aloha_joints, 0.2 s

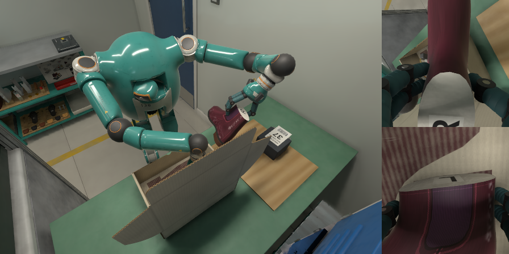R joints 87 11 -59 56 65 -92 -37, 534 55 38, 0 -2 -100, -10 100 -2, 109, tips 0 -62 147, 12 63 148, -12 64 147. L joints 70 67 -22 87 114 -104 -73, 476 245 290, -12 -57 -81, 40 72 -57, 43, tips 0 33 145, 12 -25 146, -12 -29 146. Torso joints 457. Base. Camera 886 -110 808, -61 25 -75, 41 91 -3
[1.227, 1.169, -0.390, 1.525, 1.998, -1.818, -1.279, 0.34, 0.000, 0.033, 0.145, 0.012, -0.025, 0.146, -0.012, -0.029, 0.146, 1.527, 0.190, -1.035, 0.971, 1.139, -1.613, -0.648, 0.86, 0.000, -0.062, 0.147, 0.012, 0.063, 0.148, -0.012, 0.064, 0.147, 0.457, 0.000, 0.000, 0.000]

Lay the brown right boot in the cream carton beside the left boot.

[1.228, 1.169, -0.389, 1.523, 2.002, -1.820, -1.278, 0.22, 0.000, 0.009, 0.137, 0.012, -0.009, 0.141, -0.012, -0.009, 0.140, 1.543, 0.199, -1.024, 0.988, 1.148, -1.639, -0.640, 0.98, 0.000, -0.071, 0.146, 0.012, 0.070, 0.147, -0.012, 0.072, 0.147, 0.457, 0.000, 0.000, 0.000]
